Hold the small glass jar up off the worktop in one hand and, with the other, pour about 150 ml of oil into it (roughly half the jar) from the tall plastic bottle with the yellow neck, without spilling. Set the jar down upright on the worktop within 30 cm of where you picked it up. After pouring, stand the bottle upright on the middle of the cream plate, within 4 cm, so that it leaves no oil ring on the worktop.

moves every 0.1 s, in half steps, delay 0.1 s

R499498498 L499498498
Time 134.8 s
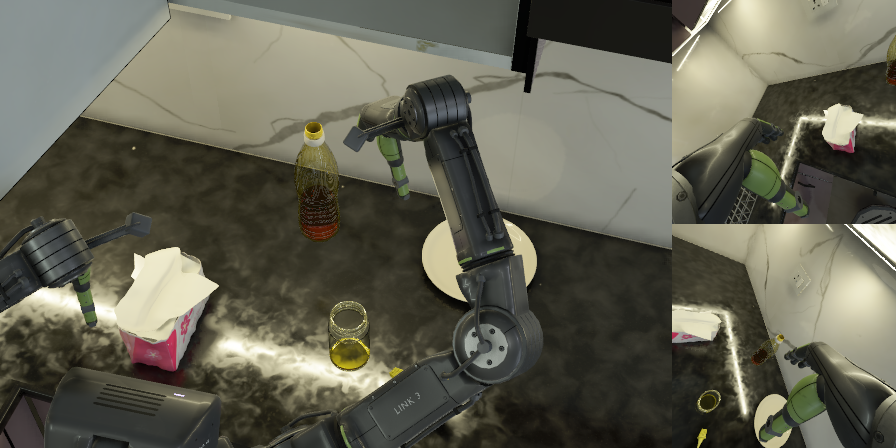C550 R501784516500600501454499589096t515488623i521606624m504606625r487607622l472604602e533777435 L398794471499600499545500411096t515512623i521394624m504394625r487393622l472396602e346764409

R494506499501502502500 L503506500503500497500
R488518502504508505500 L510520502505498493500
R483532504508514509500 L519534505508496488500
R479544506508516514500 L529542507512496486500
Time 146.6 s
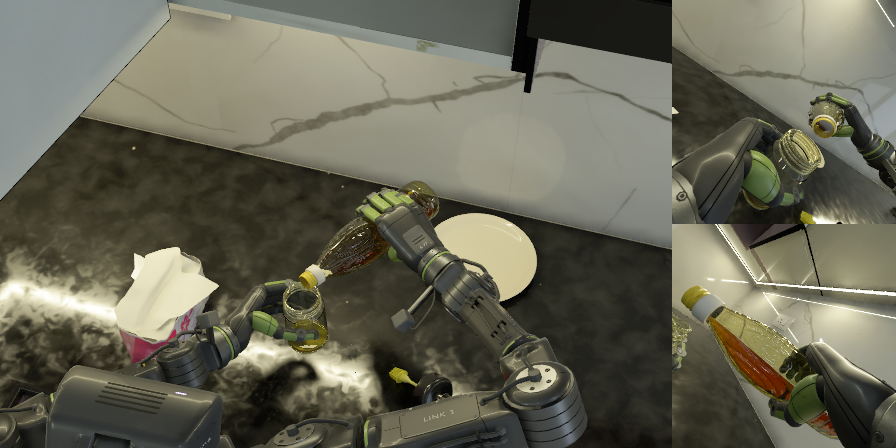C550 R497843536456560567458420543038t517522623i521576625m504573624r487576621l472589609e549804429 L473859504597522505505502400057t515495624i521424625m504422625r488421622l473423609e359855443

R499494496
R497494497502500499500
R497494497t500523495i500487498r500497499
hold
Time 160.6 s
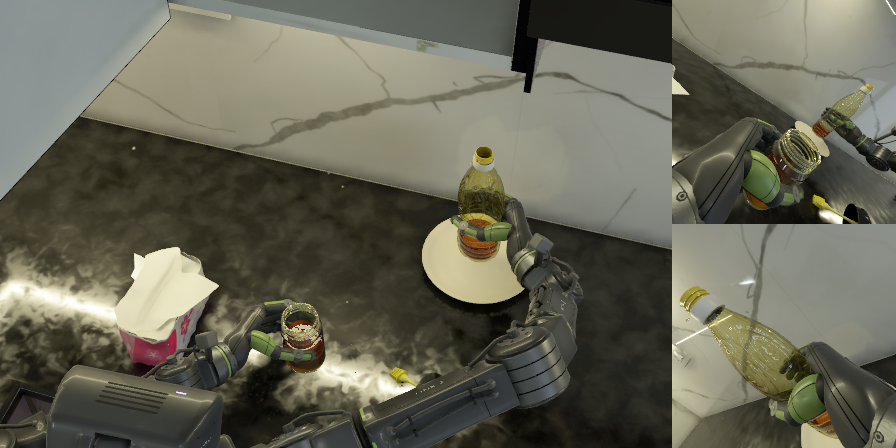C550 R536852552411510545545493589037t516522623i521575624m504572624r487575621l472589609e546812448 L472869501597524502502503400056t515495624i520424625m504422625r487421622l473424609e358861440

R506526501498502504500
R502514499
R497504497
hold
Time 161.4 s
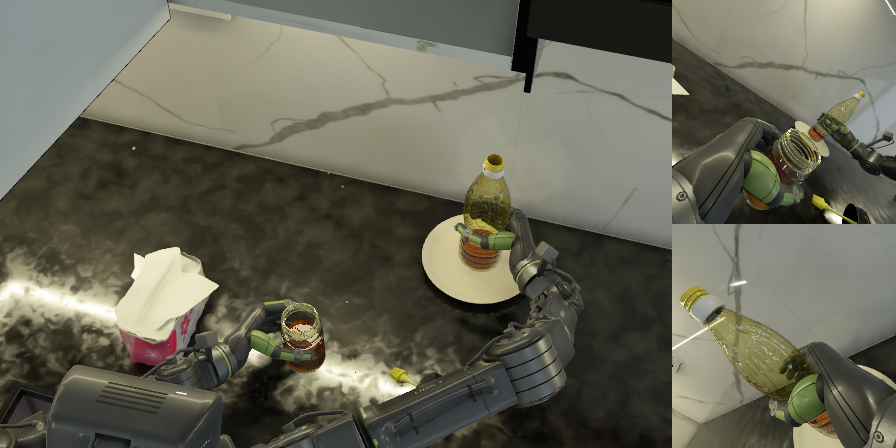C550 R538857552412508546546496589037t516522623i521575624m504572624r487575621l472589609e546815450 L472869501597524502502503400056t515495624i520424625m504422625r487421622l473424609e358861440

L499508498
L500508497
L499508496
L497508497
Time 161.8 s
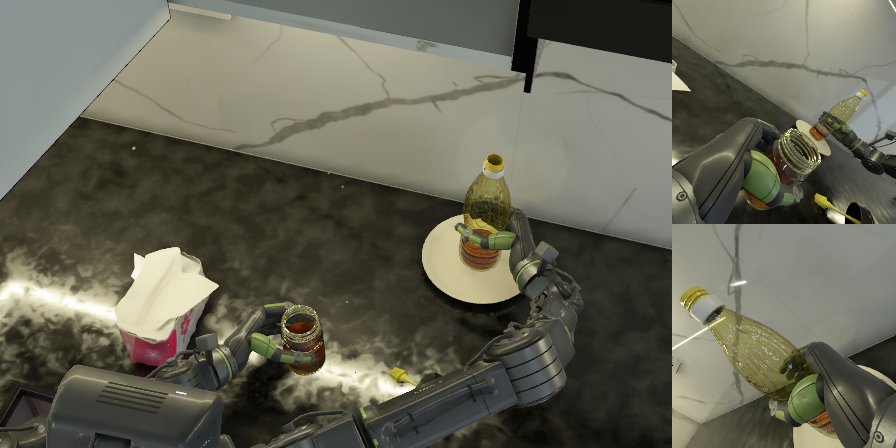C550 R538857552412508546546496589037t516522623i521575624m504572624r487575621l472589609e546815450 L472871501597524502501503400056t515495624i520424625m504422625r487421622l473424609e358863439

Rt502522495m500499500 L497508497500500503500
L499510498
L499494498500500500500
Lt497475498i500514498r500503499
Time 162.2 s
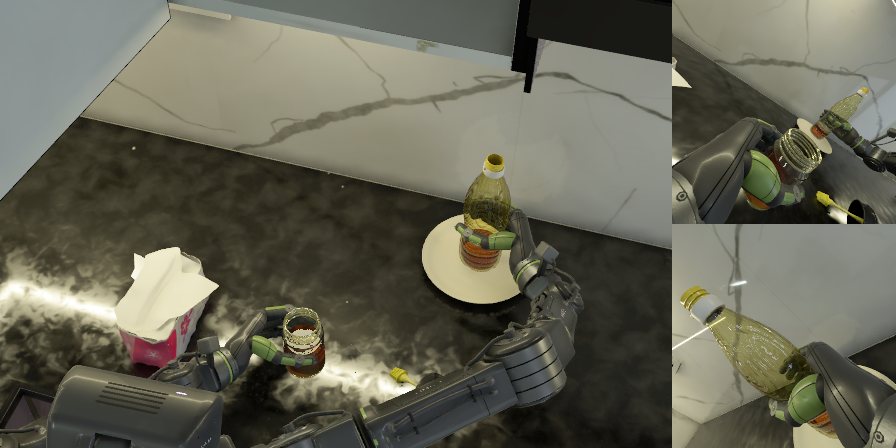C550 R538857552412508546546496589037t517522623i521575624m504572624r487575621l472589609e546815450 L472872501597525502501503400056t517495624i521424625m504422625r488421622l473424609e359863439

hold
hold
L497496497
hold
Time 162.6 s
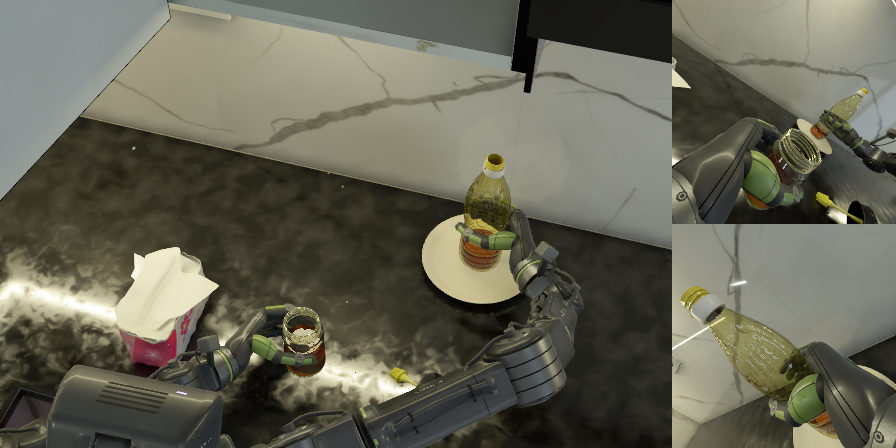C550 R538857552412508546546496589036t517522623i521575624m504572624r487575621l472589609e546815450 L472872501597524502501503400056t515494624i521424626m504422625r487421621l473424609e358863439

R497498497 Lt500487500i500507499m500505499r500502500l500501500
R497502497 L497498497t501500500i499500500m500501500r500501500l500501500
R497506497 Lt500502500i500498500m500498500r500498500l500498500
R499508496 Lt500503500i500496500m500496500r500495500l500496500
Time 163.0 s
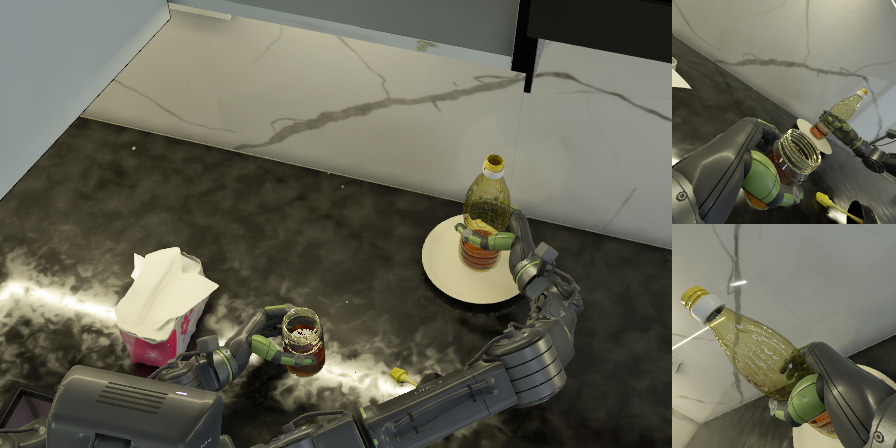C550 R538858552412508546546496589036t517522623i521575624m504572624r487575621l472589609e546816450 L472872501597524502501503400059t515497624i520423626m504422625r487421621l473424609e358863439

R499508496 Lt500509500i501484500m500485500r500486500l500487500
R499508498 Lt500517498i501469497m500474500r500478500l500477495
R499508498 Lt500513498i500474497r500478500l500479494
R497508497 Lt500507499i500488498l500488495
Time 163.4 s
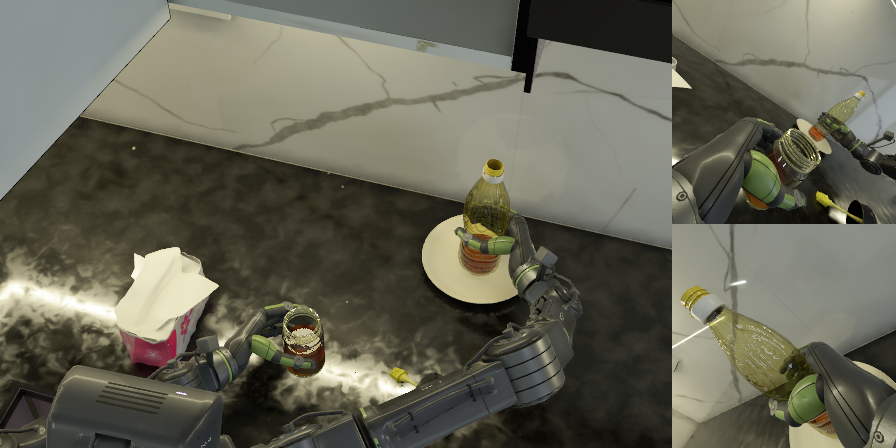C550 R538860552412508546546496589036t517522623i521575624m504572624r487575621l472589609e545817451 L472872501597524502501503400094t515509623i521399625m504401626r487402622l472405607e358863439

R497496497 Lt500501500l500494497
Rt499521496
hold
hold
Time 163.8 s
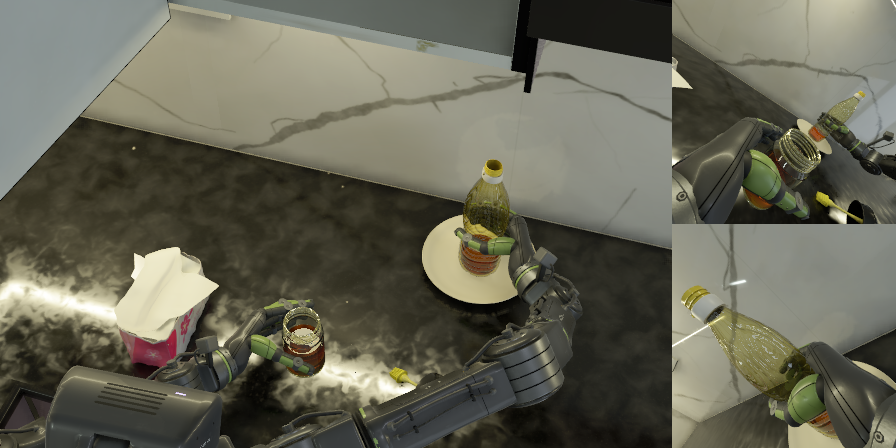C550 R538860552412508546546496589037t517522623i521575624m504572624r487575621l472589609e545817451 L472872501597524502501503400096t515513623i521394624m504394625r487393622l472396602e358863439

hold
hold
Rt500514497i500492499r500498500l500499500
Rt500503500i500498500r500499500
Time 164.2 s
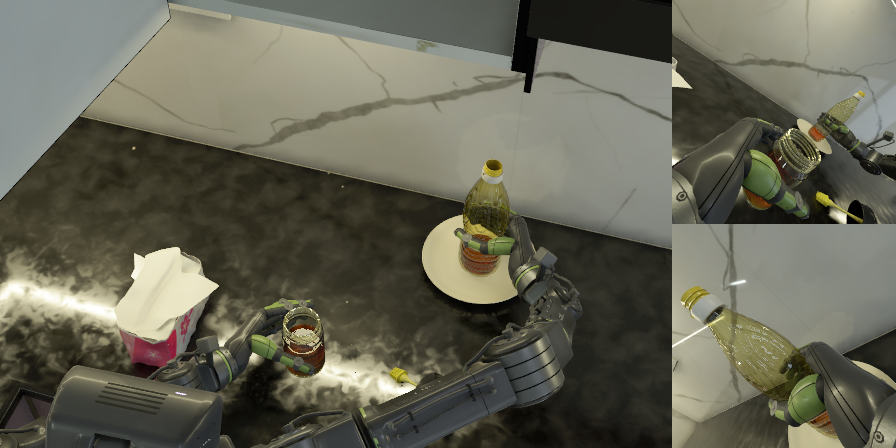C550 R538860552412508546546496589037t517522623i521575624m504572624r487575621l472589609e546817451 L472872501597524502501503400096t515513623i521394624m504394625r487393622l472396602e358863439

Rt500499500i500501500m500502500r500502500
Rt500497500i500503500m500504500r500504500l500503499
Rt500495500i500506500m500509500r500508500l500506498
Rt499481501i500520501m500521501r500518500l499515494
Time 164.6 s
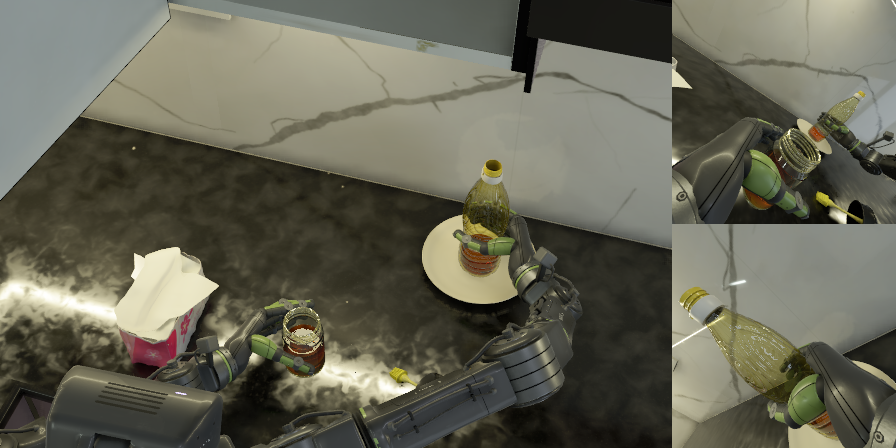C550 R538860552412508546546496589046t517516623i521579624m504574624r487578621l472590608e546817451 L472872501597524502501503400096t515513623i521394624m504394625r487393622l472396602e358863439

Rt499468498i500528499m500528501r500524500l500514494
Rt499470496i500524497m500523500
Rt500486498i500511498m500514500l500503498
Rt500499500i500501500r500506500
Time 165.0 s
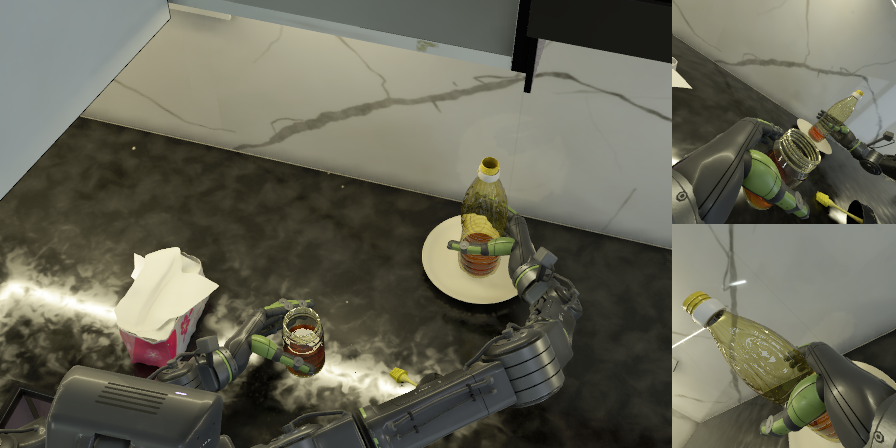C550 R538860552412508546546496589096t515485622i521607623m504603625r487602622l472605602e546817451 L472872501597524502501503400096t515513623i521394624m504394625r487393622l472396602e358863439

Rm500502500
hold
Ri500498501l500499501
hold
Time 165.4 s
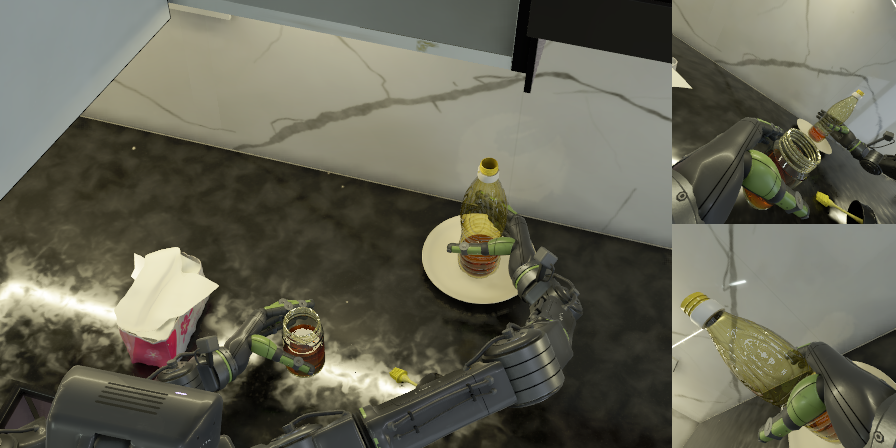C550 R538860552412508546546496589096t515487623i521607624m504606625r487607622l472605602e546817451 L472872501597524502501503400096t515513623i521394624m504394625r487393622l472396602e358863439

hold
hold
hold
Rl500501500
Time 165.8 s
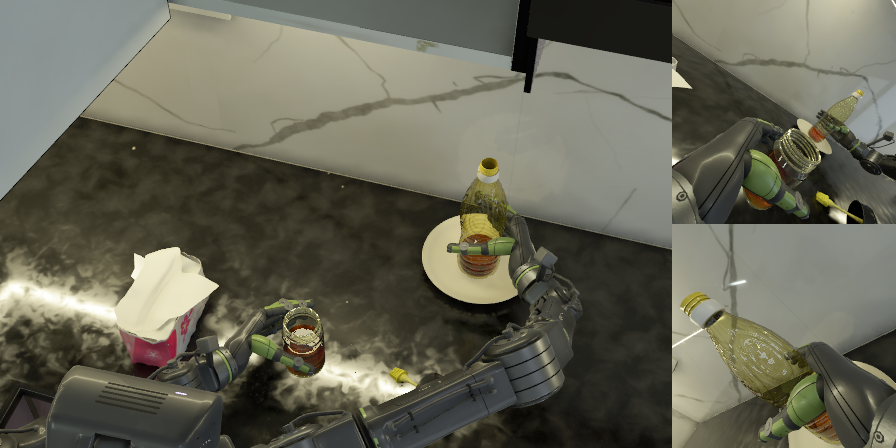C550 R538860552412508546546496589096t515487623i521606624m504606625r487607622l472604602e546817451 L472872501597524502501503400096t515513623i521394624m504394625r487393622l472396602e358863439

hold
hold
hold
hold
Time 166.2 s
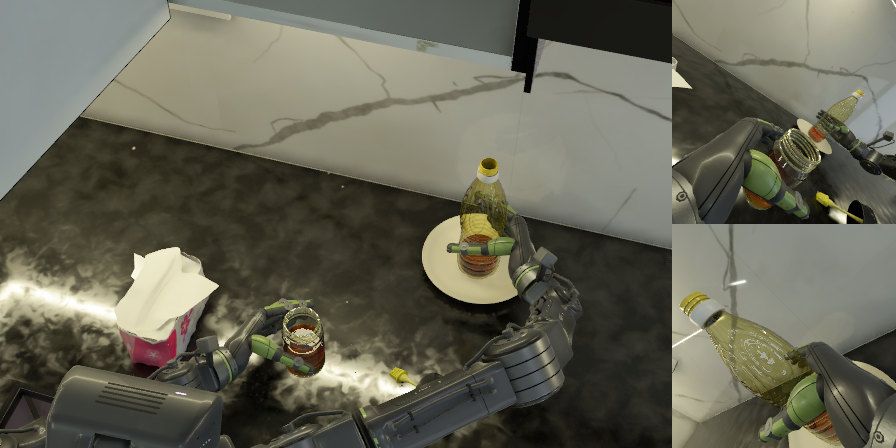C550 R538860552412508546546496589096t515487623i521605624m504606625r487607622l472603603e546817451 L472872501597524502501503400096t515513623i521394624m504394625r487393622l472396602e358863439

hold
hold
L495494497
L481488495
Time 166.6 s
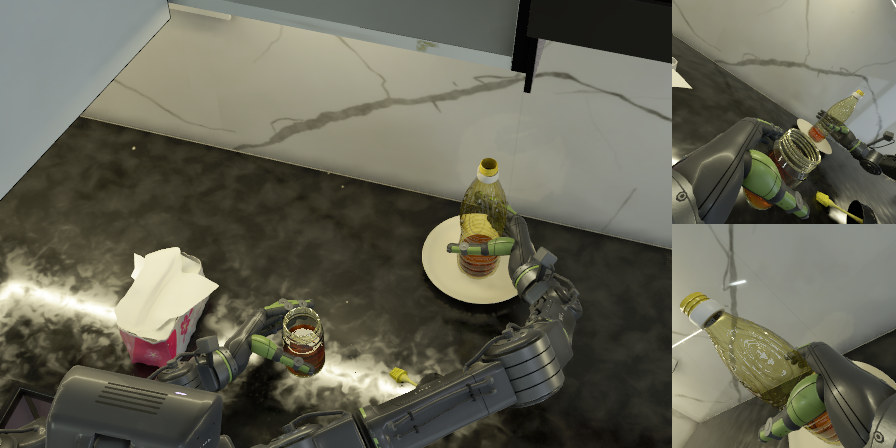C550 R538860552412508546546496589096t515487623i521605624m504606625r487607622l472603603e546817451 L471872501597524502501503400096t515513623i521394624m504394625r487393622l472396602e358863439

L467482494
L455472492
L450466492
L451462493
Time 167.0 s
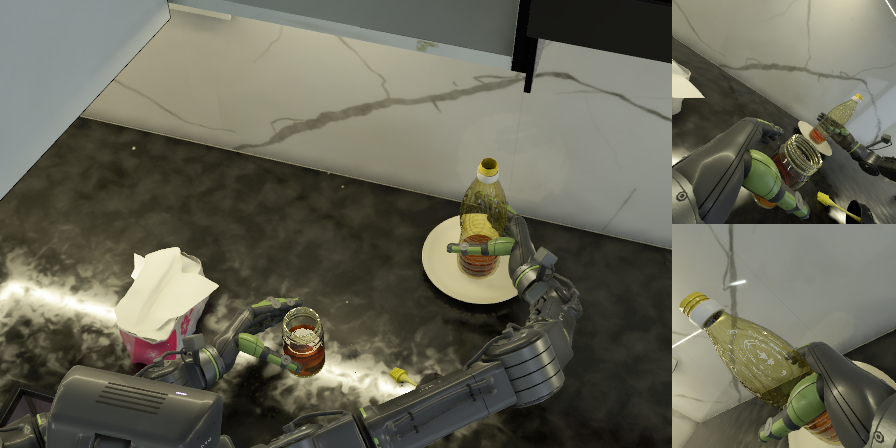C550 R538860552412508546546496589096t515487623i521605624m504606625r487607622l472603603e546817451 L464868500597524502502503400096t515513623i521394624m504394625r487393622l472396602e349859439

L459464494
L469470497
L480478498
hold
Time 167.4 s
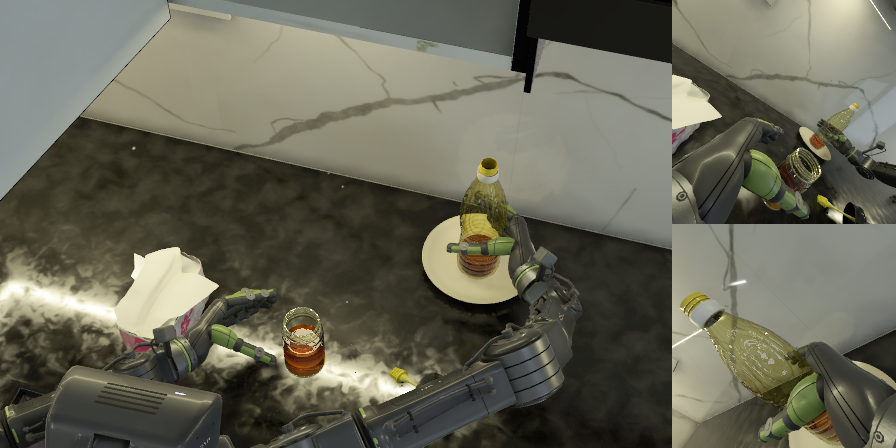C550 R538860552412508546546496589096t515487623i521605624m504606625r487607622l472603603e546817451 L456861500597525502502503400096t515513623i521394624m504394625r487393622l472396602e342853438

hold
L499498498
hold
hold
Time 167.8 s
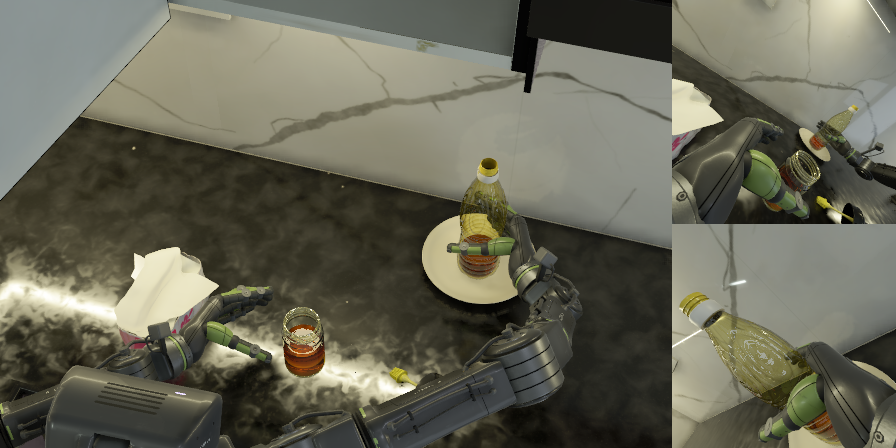C550 R538860552412508546546496589096t515487623i521605624m504606625r487607622l472603603e545817451 L455860500597525502501503400096t515513623i521394624m504394625r487393622l472396602e342853438

R503496495
R520494487
R538490477
R554486472
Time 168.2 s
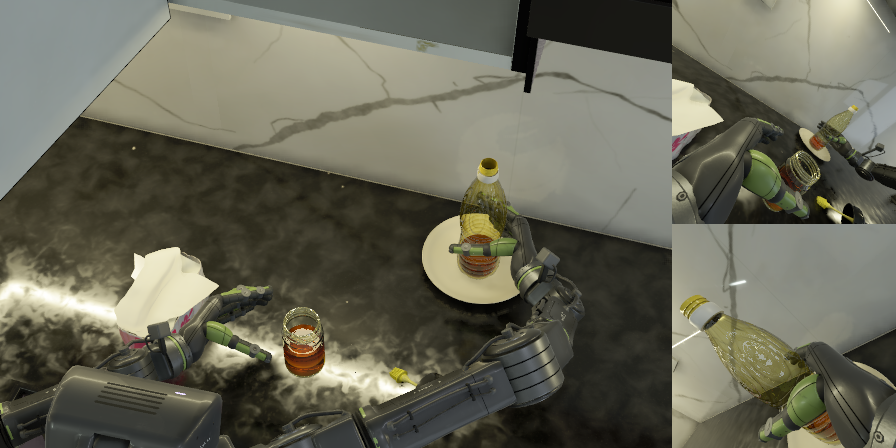C550 R541860551412508546546496589096t515487623i521605624m504606625r487607622l472603603e546816451 L455860500597525502501503400096t515513623i521394624m504394625r487393622l472396602e342853438

R565480469
R563476470
R555474476
R540476483
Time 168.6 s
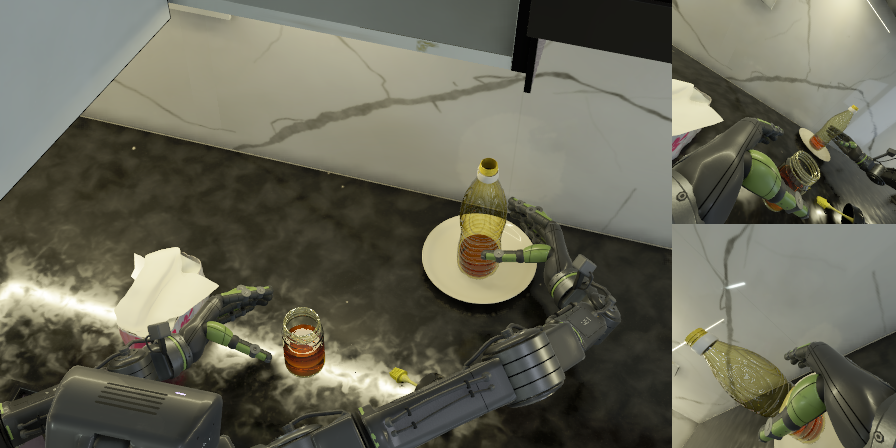C550 R555856545412508546546496589096t515487623i521605624m504606625r487607622l472603603e546817451 L455860500597525502501503400096t515513623i521394624m504394625r487393622l472396602e342853438

R525482490
hold
R500496497
hold
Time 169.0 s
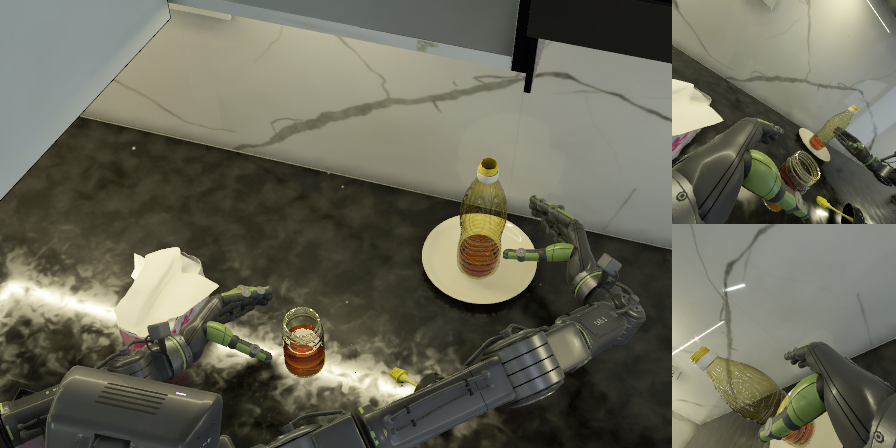C550 R560854543412508546546496589096t515487623i521605624m504606625r487607622l472603603e545817451 L455860500597525502501503400096t515513623i521394624m504394625r487393622l472396602e342853438

hold
hold
hold
hold
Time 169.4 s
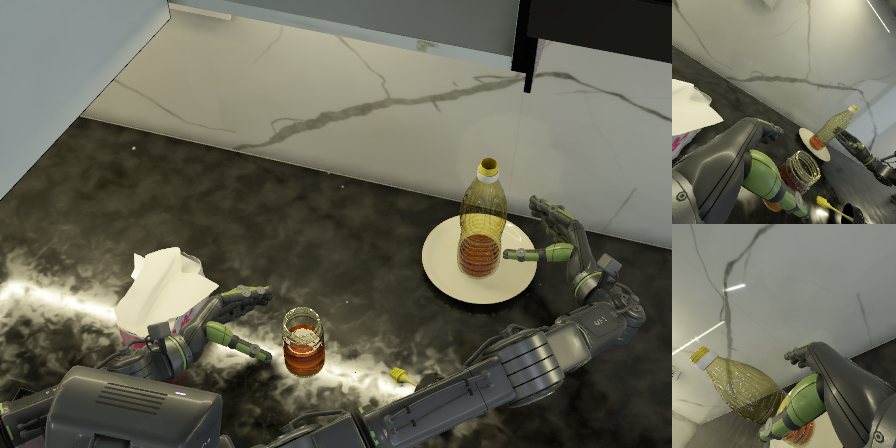C550 R560854543412508546546496589096t515487623i521605624m504606625r487607622l472603603e545817451 L455860500597525502501503400096t515513623i521394624m504394625r487393622l472396602e342853438

hold
hold
hold
hold
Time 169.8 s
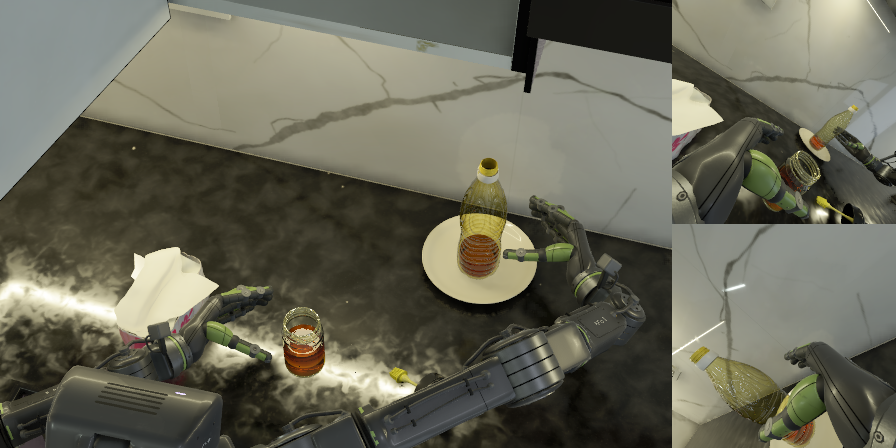C550 R560854543412508546546496589096t515487623i521605624m504606625r487607622l472603603e545817451 L455860500597525502501503400096t515513623i521394624m504394625r487393622l472396602e342853438

hold
hold
hold
hold
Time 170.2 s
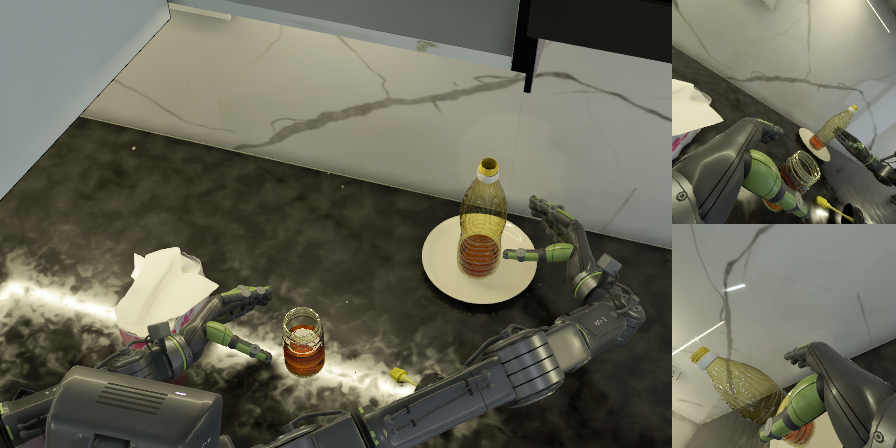C550 R560854543412508546546496589096t515487623i521605624m504606625r487607622l472603603e545817451 L455860500597525502501503400096t515513623i521394624m504394625r487393622l472396602e342853438

hold
hold
hold
hold
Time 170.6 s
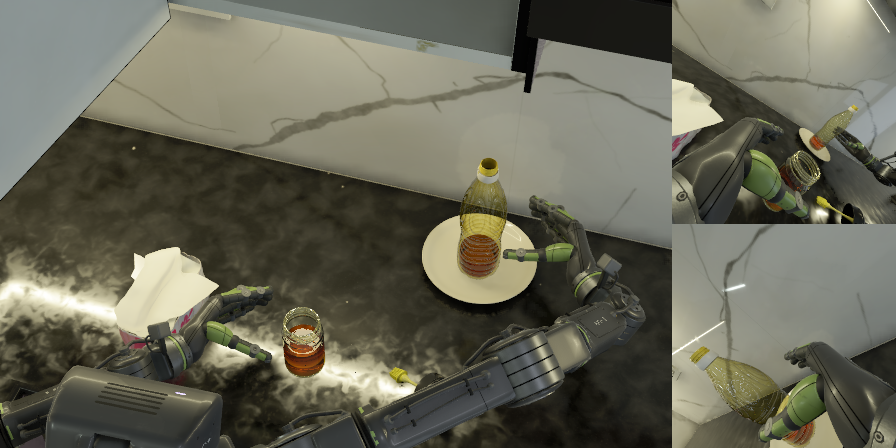C550 R560854543412508546546496589096t515487623i521605624m504606625r487607622l472603603e545817451 L455860500597525502501503400096t515513623i521394624m504394625r487393622l472396602e342853438

hold
hold
hold
hold
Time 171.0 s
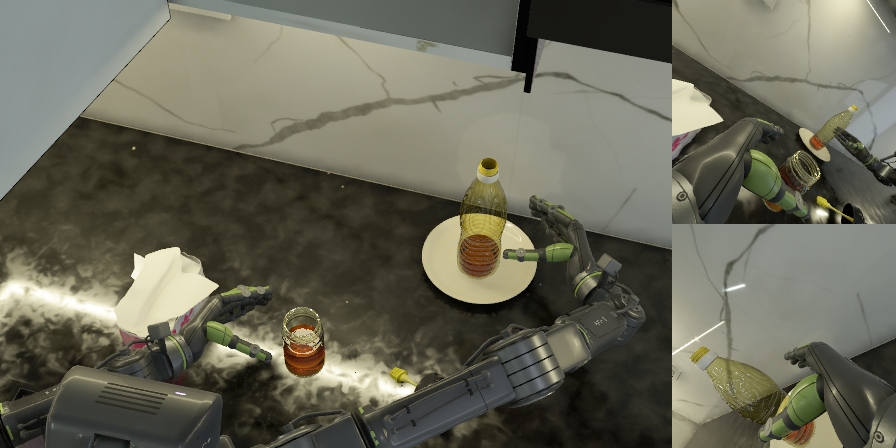C550 R560854543412508546546496589096t515487623i521605624m504606625r487607622l472603603e545817451 L455860500597525502501503400096t515513623i521394624m504394625r487393622l472396602e342853438

hold
hold
hold
hold
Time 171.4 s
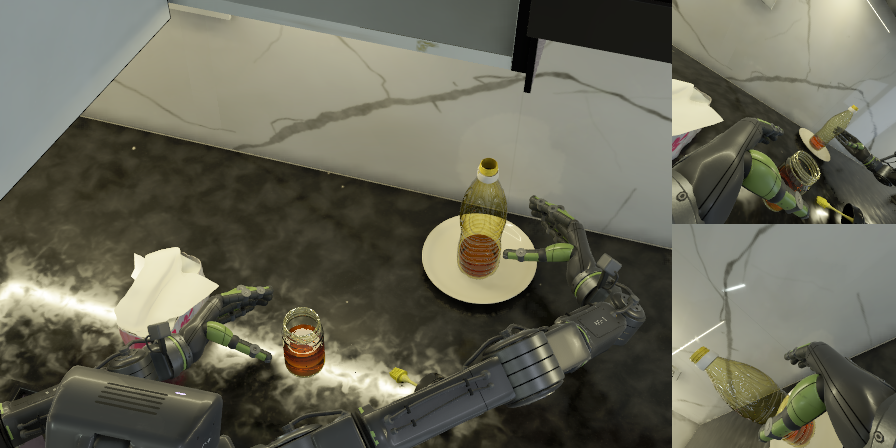C550 R560854543412508546546496589096t515487623i521605624m504606625r487607622l472603603e545817451 L455860500597525502501503400096t515513623i521394624m504394625r487393622l472396602e342853438

hold
hold
hold
hold
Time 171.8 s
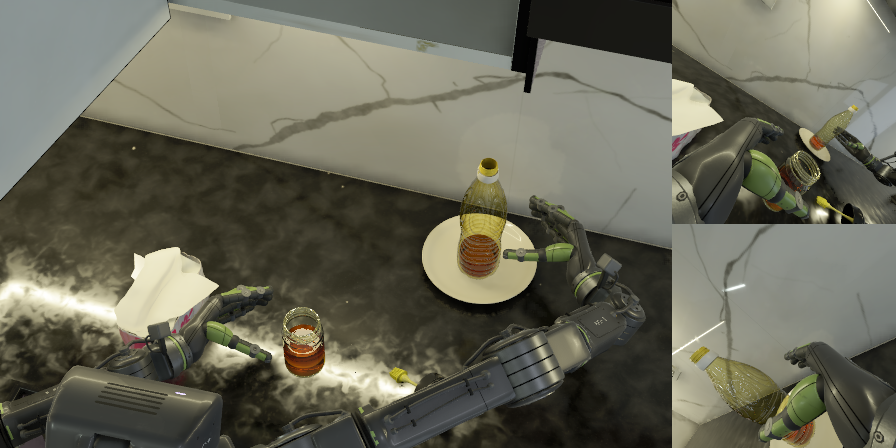C550 R560854543412508546546496589096t515487623i521605624m504606625r487607622l472603603e545817451 L455860500597525502501503400096t515513623i521394624m504394625r487393622l472396602e342853438

hold
hold
hold
hold
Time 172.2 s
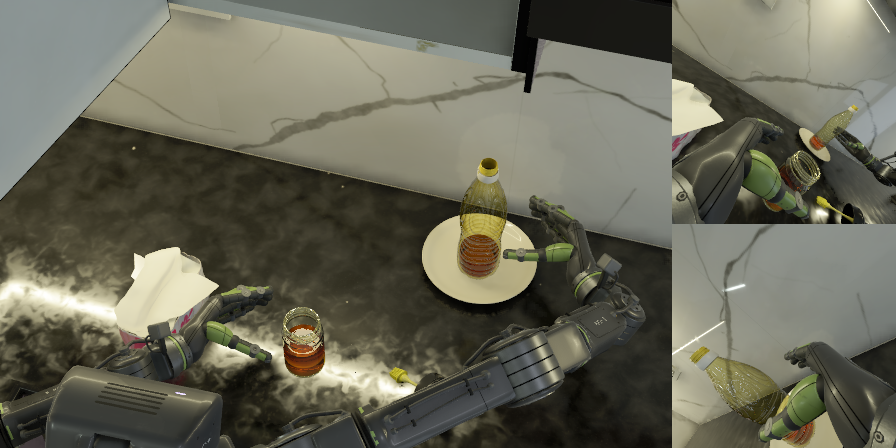C550 R560854543412508546546496589096t515487623i521605624m504606625r487607622l472603603e545817451 L455860500597525502501503400096t515513623i521394624m504394625r487393622l472396602e342853438

hold
hold
hold
hold
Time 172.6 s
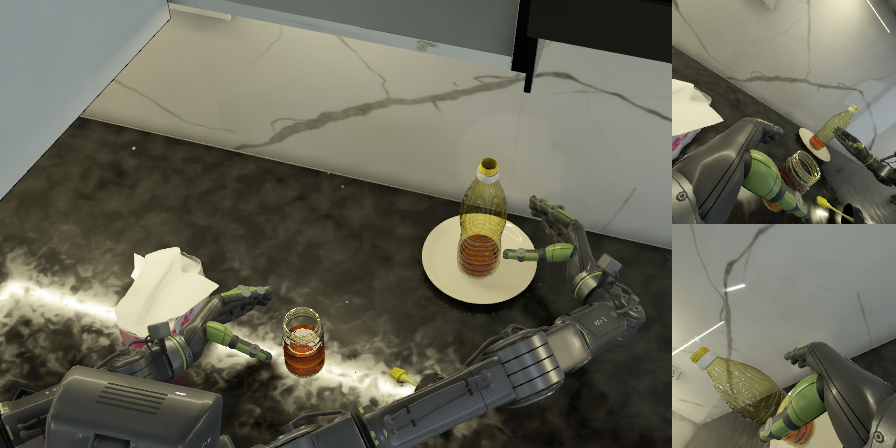C550 R560854543412508546546496589096t515487623i521605624m504606625r487607622l472603603e545817451 L455860500597525502501503400096t515513623i521394624m504394625r487393622l472396602e342853438

hold
hold
hold
hold
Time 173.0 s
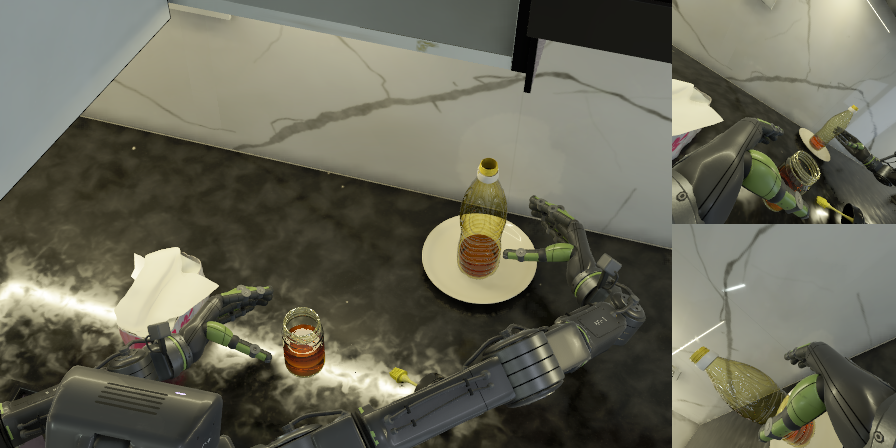C550 R560854543412508546546496589096t515487623i521605624m504606625r487607622l472603603e545817451 L455860500597525502501503400096t515513623i521394624m504394625r487393622l472396602e342853438

hold
hold
hold
hold
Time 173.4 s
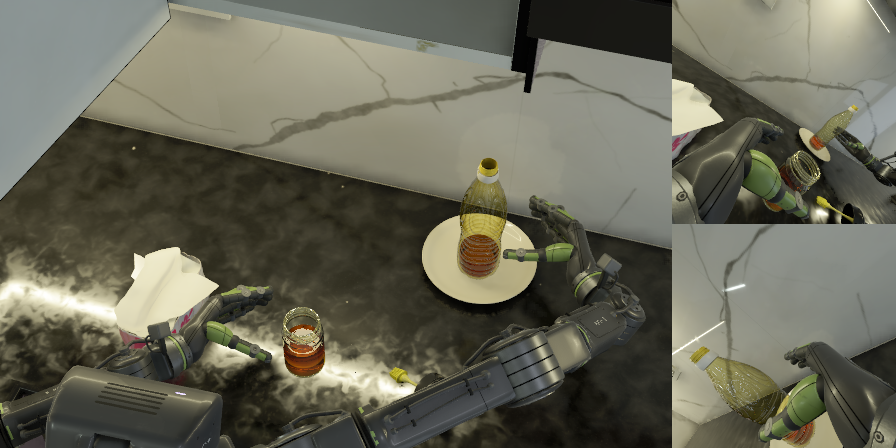C550 R560854543412508546546496589096t515487623i521605624m504606625r487607622l472603603e545817451 L455860500597525502501503400096t515513623i521394624m504394625r487393622l472396602e342853438

hold
hold
hold
hold
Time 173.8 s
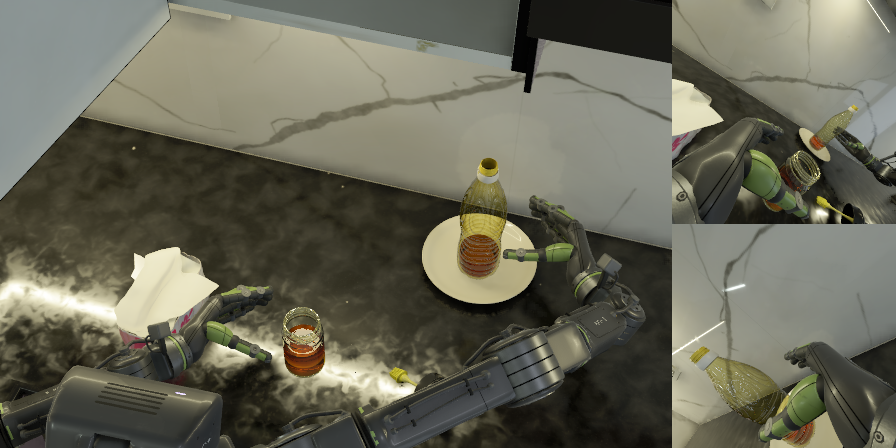C550 R560854543412508546546496589096t515487623i521605624m504606625r487607622l472603603e545817451 L455860500597525502501503400096t515513623i521394624m504394625r487393622l472396602e342853438

hold
hold
hold
hold
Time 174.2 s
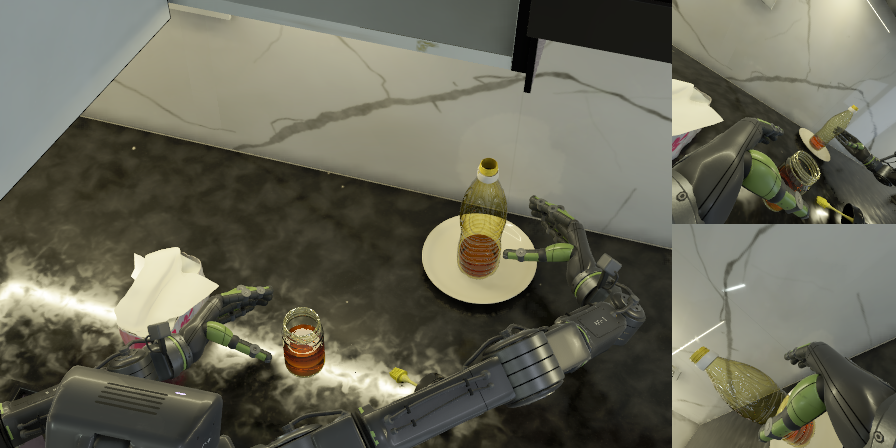C550 R560854543412508546546496589096t515487623i521605624m504606625r487607622l472603603e545817451 L455860500597525502501503400096t515513623i521394624m504394625r487393622l472396602e342853438

hold
hold
hold
hold
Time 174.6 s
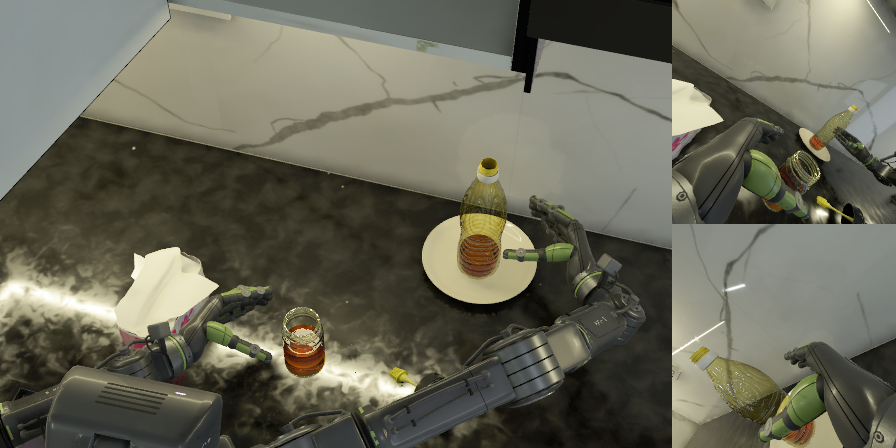C550 R560854543412508546546496589096t515487623i521605624m504606625r487607622l472603603e545817451 L455860500597525502501503400096t515513623i521394624m504394625r487393622l472396602e342853438

hold
hold
hold
hold
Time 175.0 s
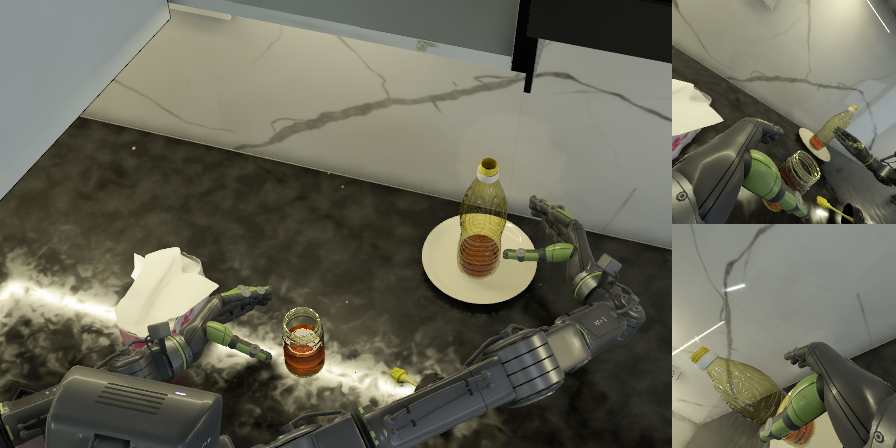C550 R560854543412508546546496589096t515487623i521605624m504606625r487607622l472603603e545817451 L455860500597525502501503400096t515513623i521394624m504394625r487393622l472396602e342853438

hold
hold
hold
hold
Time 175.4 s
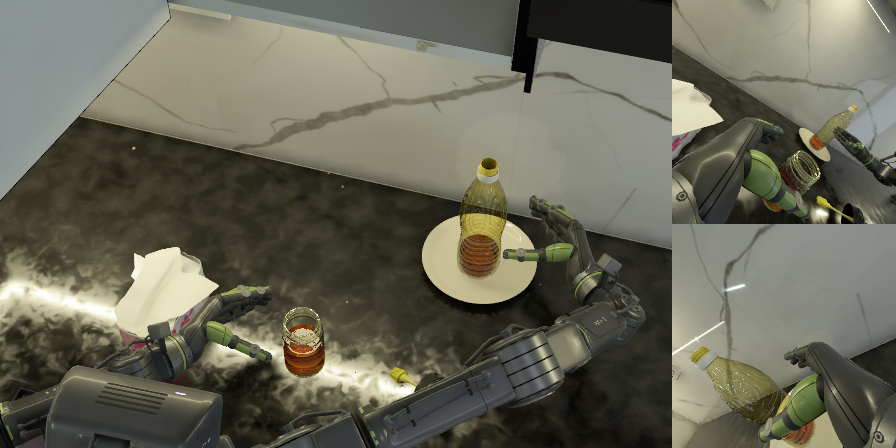C550 R560854543412508546546496589096t515487623i521605624m504606625r487607622l472603603e545817451 L455860500597525502501503400096t515513623i521394624m504394625r487393622l472396602e342853438

hold
hold
hold
hold
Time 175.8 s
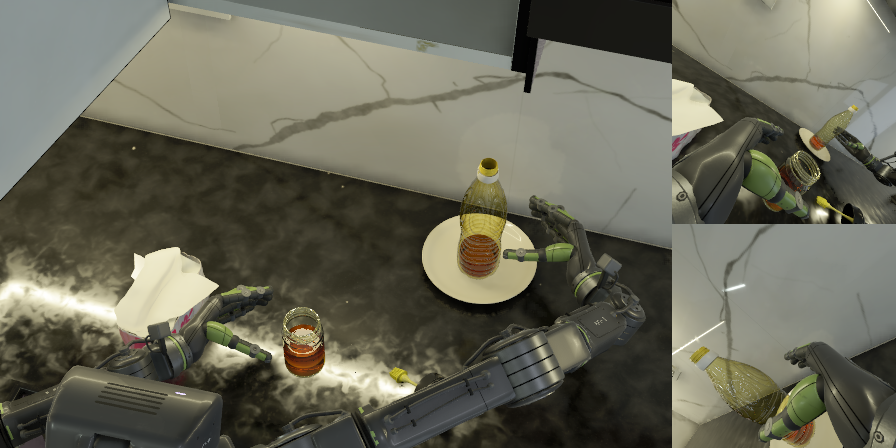C550 R560854543412508546546496589096t515487623i521605624m504606625r487607622l472603603e545817451 L455860500597525502501503400096t515513623i521394624m504394625r487393622l472396602e342853438

hold
hold
hold
hold
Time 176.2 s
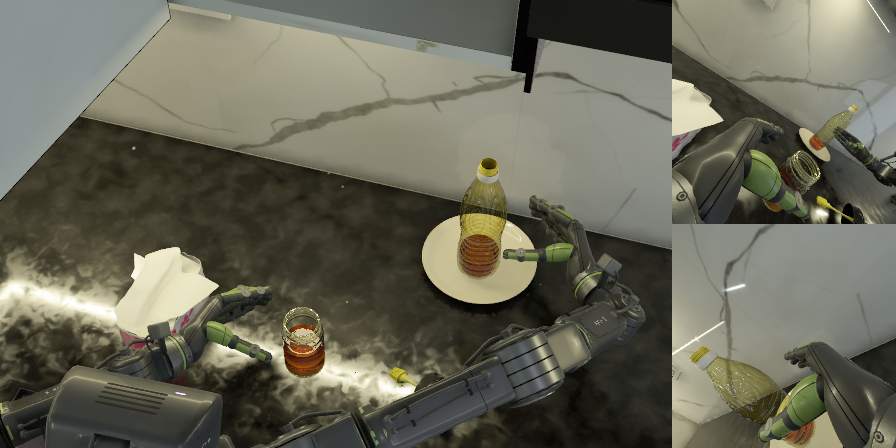C550 R560854543412508546546496589096t515487623i521605624m504606625r487607622l472603603e545817451 L455860500597525502501503400096t515513623i521394624m504394625r487393622l472396602e342853438

hold
hold
hold
hold
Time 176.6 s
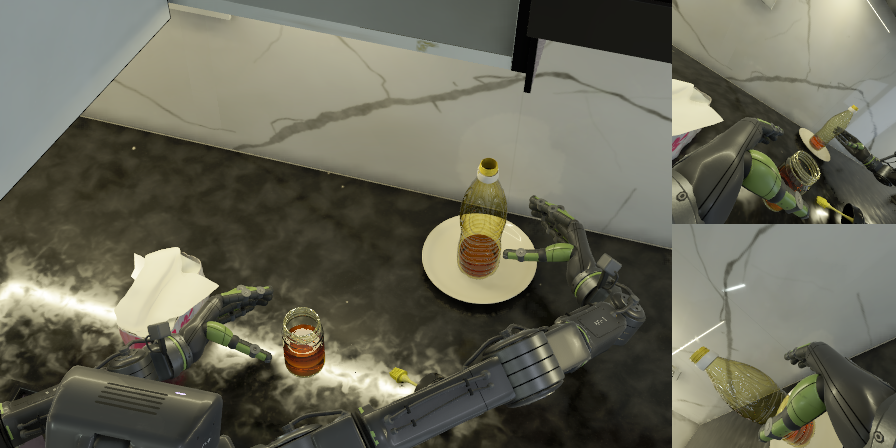C550 R560854543412508546546496589096t515487623i521605624m504606625r487607622l472603603e545817451 L455860500597525502501503400096t515513623i521394624m504394625r487393622l472396602e342853438

hold
hold
hold
hold
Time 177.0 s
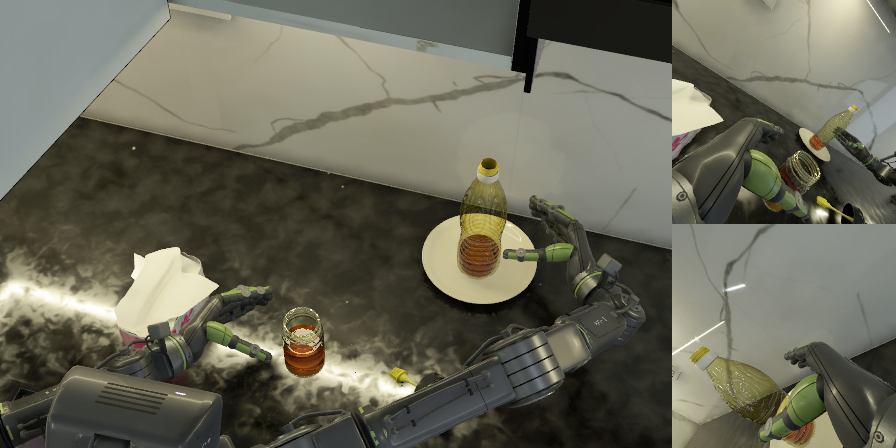C550 R560854543412508546546496589096t515487623i521605624m504606625r487607622l472603603e545817451 L455860500597525502501503400096t515513623i521394624m504394625r487393622l472396602e342853438

done
